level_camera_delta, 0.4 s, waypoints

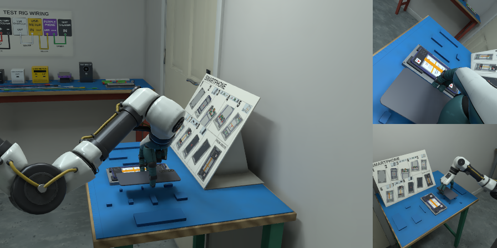R -84 425 932, -1 100 1, -31 -2 95, 71, tips 15 2 124, 24 89 125, 6 89 125, -10 43 56, -22 42 51. Base. Camera 480, 1 28 96, 100 -4 0

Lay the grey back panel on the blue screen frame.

R468505600500499499485t501513500i500493500m500494500r500500500l500500500 B500500500
